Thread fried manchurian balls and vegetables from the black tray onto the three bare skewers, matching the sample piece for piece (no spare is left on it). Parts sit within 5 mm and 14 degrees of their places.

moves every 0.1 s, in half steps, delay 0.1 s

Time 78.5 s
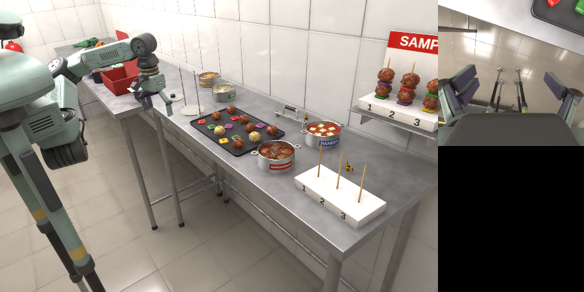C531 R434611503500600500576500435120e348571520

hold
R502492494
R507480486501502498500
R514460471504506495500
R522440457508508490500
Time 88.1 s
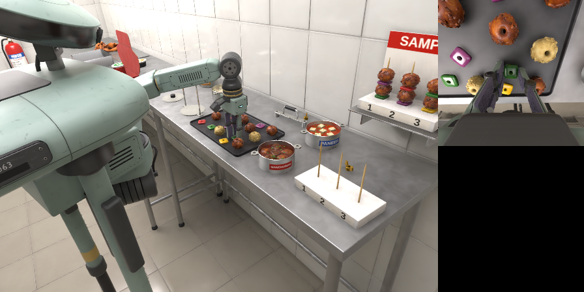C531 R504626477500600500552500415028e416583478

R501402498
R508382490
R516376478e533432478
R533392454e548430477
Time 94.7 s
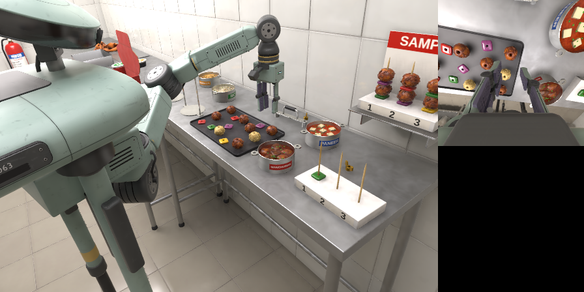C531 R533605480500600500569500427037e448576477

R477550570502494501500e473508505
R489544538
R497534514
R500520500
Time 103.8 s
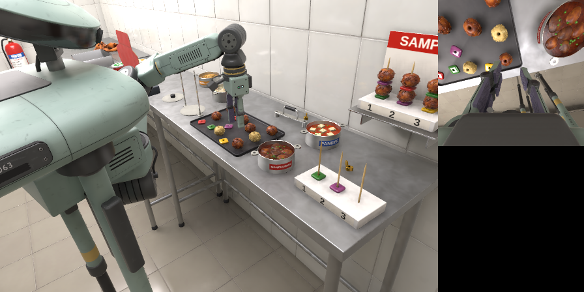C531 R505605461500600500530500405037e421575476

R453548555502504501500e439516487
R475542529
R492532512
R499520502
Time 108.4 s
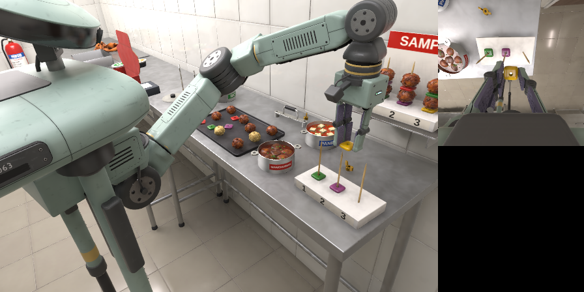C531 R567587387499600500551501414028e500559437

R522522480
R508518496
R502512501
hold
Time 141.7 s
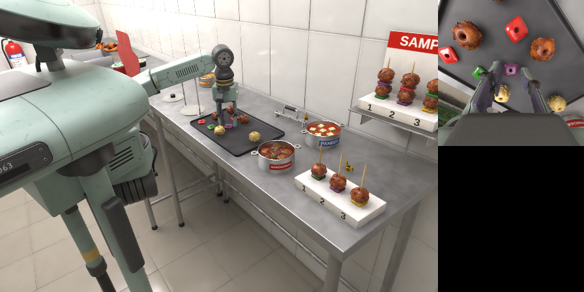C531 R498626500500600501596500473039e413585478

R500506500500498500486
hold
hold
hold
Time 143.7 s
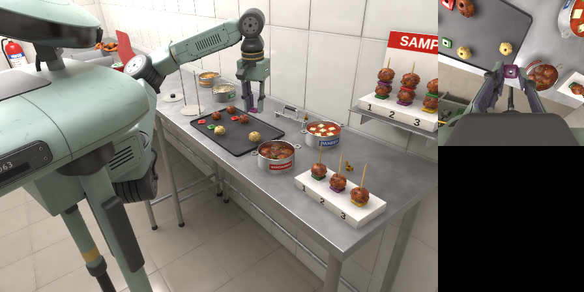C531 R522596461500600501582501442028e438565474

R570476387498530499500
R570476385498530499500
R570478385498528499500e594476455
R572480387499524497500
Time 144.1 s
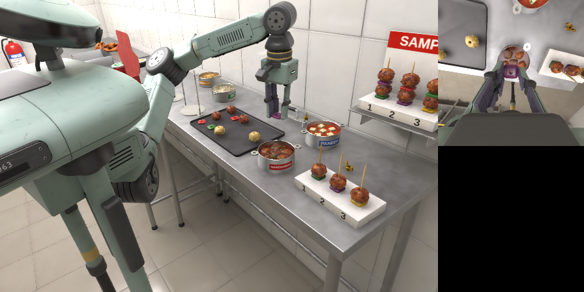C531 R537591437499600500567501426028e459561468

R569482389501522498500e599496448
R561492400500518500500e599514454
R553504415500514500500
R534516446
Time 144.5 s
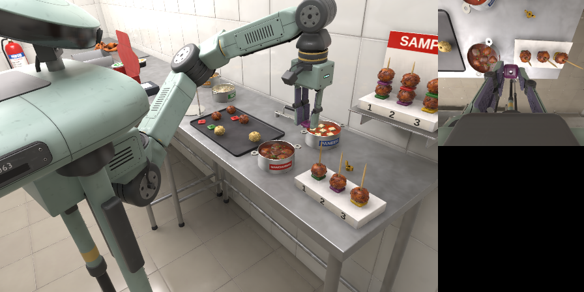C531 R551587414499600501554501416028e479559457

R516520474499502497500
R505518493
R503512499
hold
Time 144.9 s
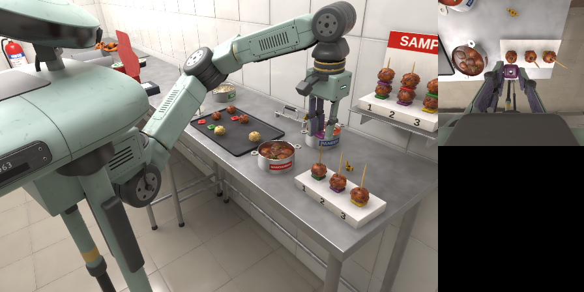C531 R556591407500600500552500414028e486561454

hold
hold
hold
R500508500
R498518499
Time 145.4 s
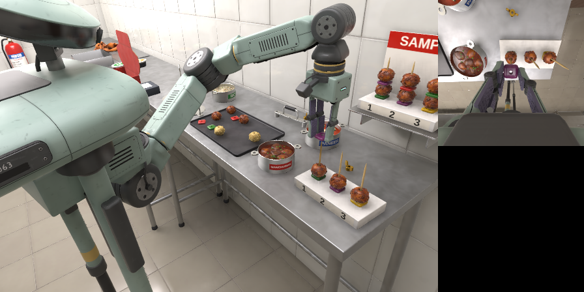C531 R556591407500600500552500414028e486561454

R498526499
R500530500
R500546500
R500562500
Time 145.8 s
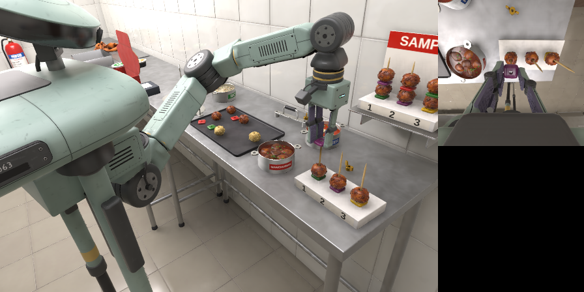C531 R556596407500600500552500414028e486563456

R500562500
R500550500
R500534500
R500524500
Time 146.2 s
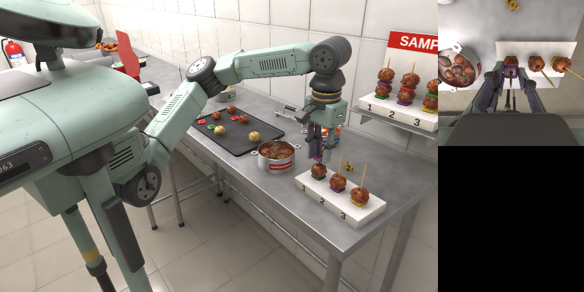C531 R556608407500600500552500414028e486569459

R500512500
R500506500500502500509
R500500500
R500500500500500500500
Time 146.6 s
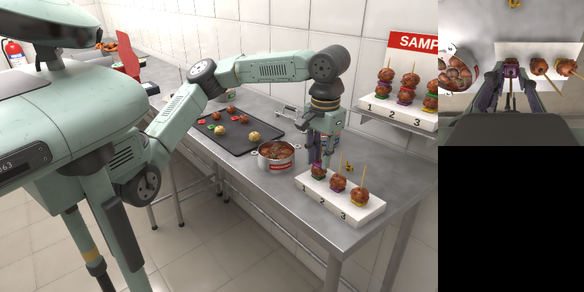C531 R556611407500600500551500414028e486570460

hold
hold
hold
R500482500
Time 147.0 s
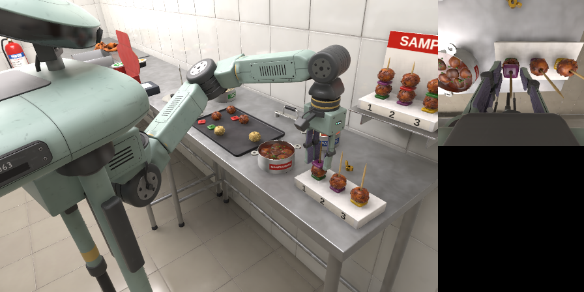C531 R556611407500600500551500414037e486570460

R500458500
R500424500
R499402502
R494396511500492500500
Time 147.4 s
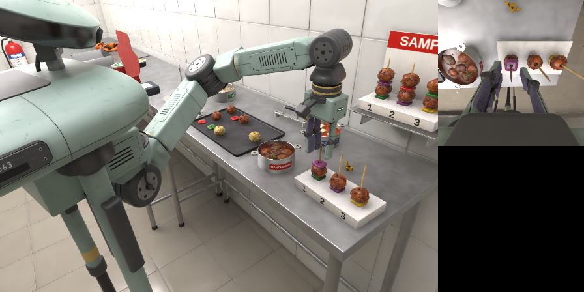C531 R556600407500600500551500414037e486567458

R486414527500484500500
R471452564500476500500
R458492595500470500500
R448518617500462500500e415506555
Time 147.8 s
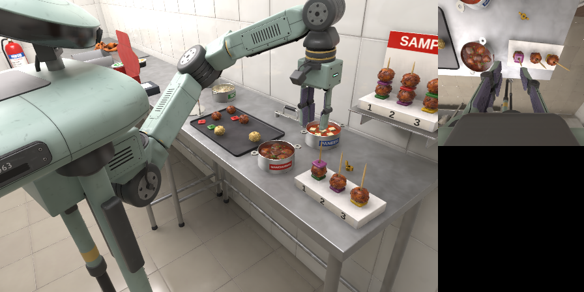C531 R552586416500600500562500421037e481559456

R447526621500458500500e407510552
R445530620501452503500
R445530619501450503500
R447530619500448500500
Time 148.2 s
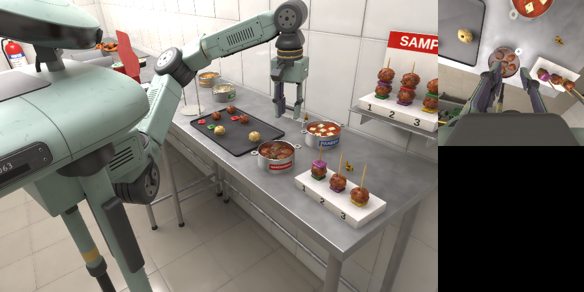C531 R540591441500600500584500445037e463562467

R447528619500448500500
R445528619501448503500
R445530620501446503500
R445530619500446500500
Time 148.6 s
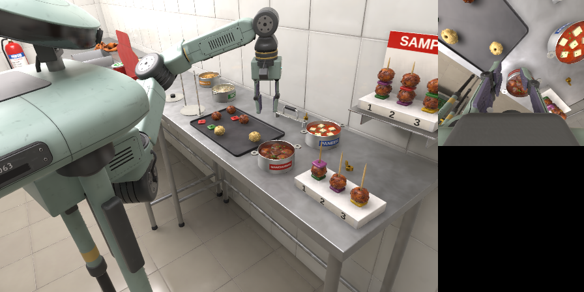C531 R529597465500600500598500480037e446566473

R446530623500448500500e440510507
R446528623502450501500
R447528619502454501500
R445530619502458501500
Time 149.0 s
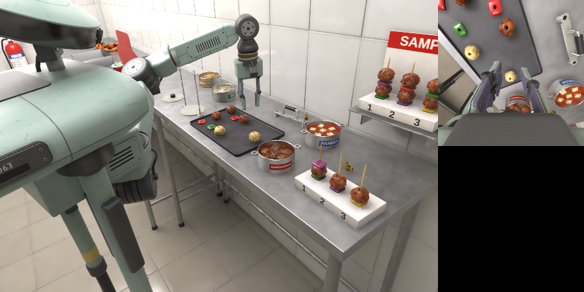C531 R517603491500600499599500517037e434568475

R449532615502464501500
R457540599502470501500
R467546575502478501500
R480546544502488501500
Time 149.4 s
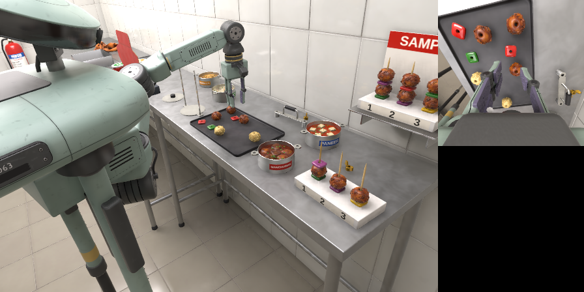C531 R507611513500600499591501541037e428573476

R492536516
R502522501503500499500
R503510499
hold
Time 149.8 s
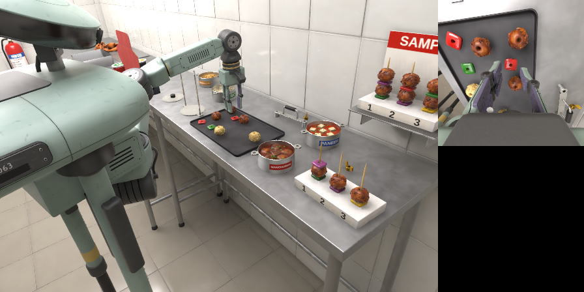C531 R505618517500600500590500544037e426577478

R500502500
hold
R500500500
R501502498
R501514498500504500500
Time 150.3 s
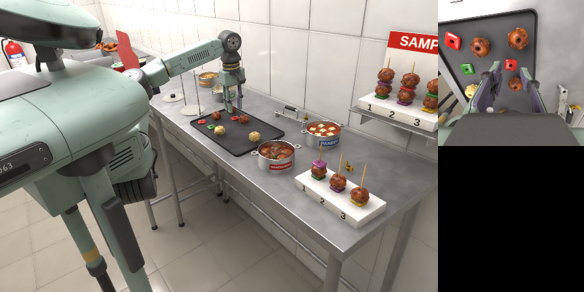C531 R505618517500600500590500544037e426577478

R500528500500508500500
R500538500
R498540499
R500530500
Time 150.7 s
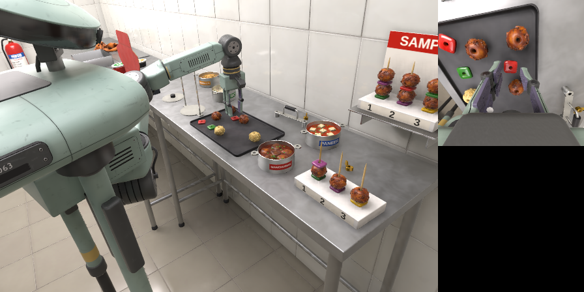C531 R505623517500600500591500541037e425579479

R500520500
R500510500
R500506500500500500489
hold
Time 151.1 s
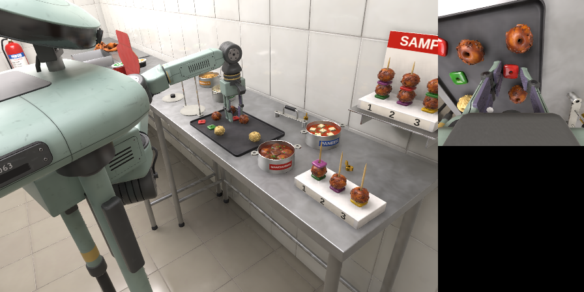C531 R505628517500600500591500541037e424582479

R500500500
hold
R500496500
R500482500
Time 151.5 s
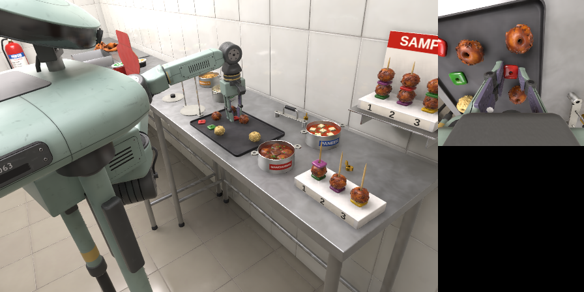C531 R505628517500600500591500541028e424582479

R501464498500502500500
R507434486500506500500
R516412467500512500500
R529410436500520500500
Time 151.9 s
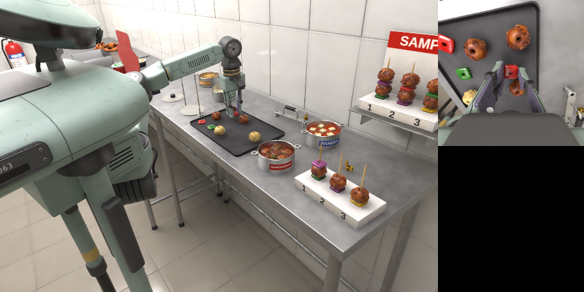C531 R506621516500600500592500539028e425578478

R542426411500528500500
R552446393499534502500
R553464387499536502500
R556474382498540499500
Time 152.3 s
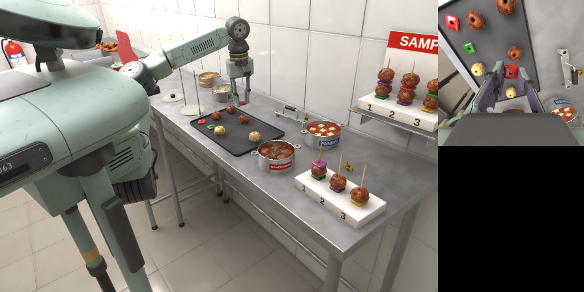C531 R514605499500600501598500522028e430570476

R554478383498542499500
R557478380498544499500
R557478380499546502500
R557478380500548500500e567482485
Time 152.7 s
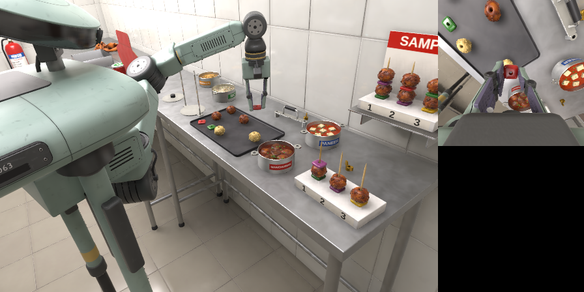C531 R525599474500600501600500492028e440567474

R556480382498546499500e570484482
R557478380498548499500e576484476
R557478380498548499500
R557478380498546499500
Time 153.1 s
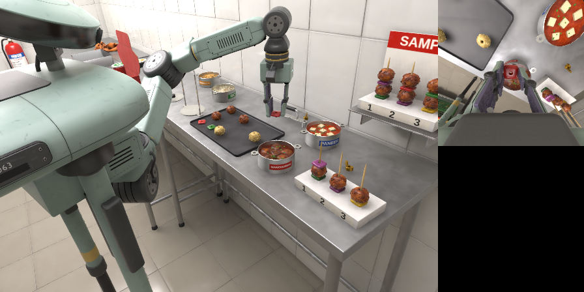C531 R537595450500600501591501459028e455563470

R554478383498542499500
R554478383500540500500
R557478380500540500500
R558482378500538500500
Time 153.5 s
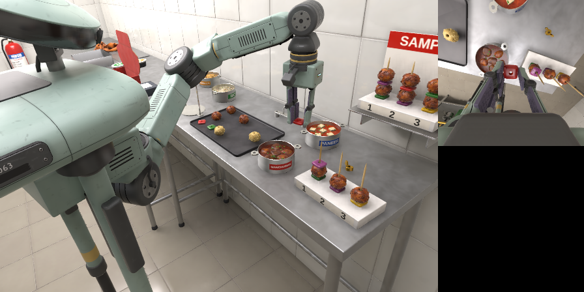C531 R549590425499600500574501432028e473561462

R556486384499532497500
R549494398499524497500
R537504418498518499500
R525516447500510500500
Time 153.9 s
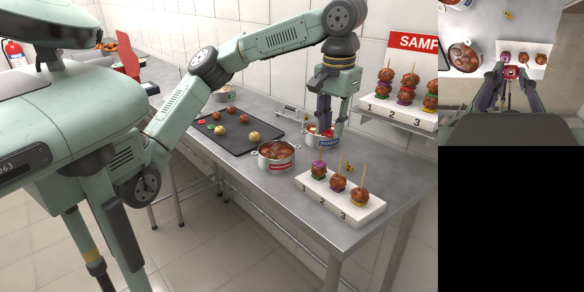C531 R560587401500600500556501417028e491559448

R513522475501504498500
R505518493
R501510498
R500504500498500499500
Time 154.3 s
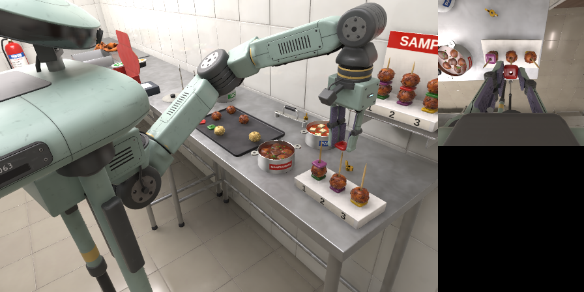C531 R564591393500600501551501414028e496561444

hold
hold
R500508500
R502518501
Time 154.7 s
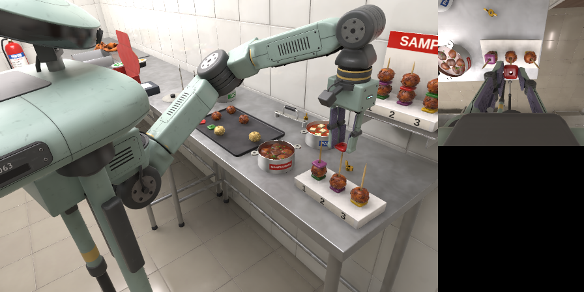C531 R564591393500600500551500414028e496561444

R501526503
R499532502e497506509
R500546500
R500560500
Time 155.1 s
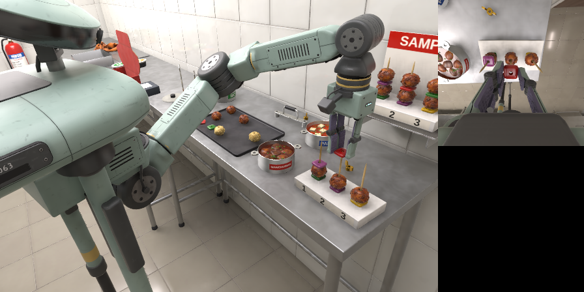C531 R564596394500600500551500414028e496563446

R500560500
R500552500
R500536500
R500524500
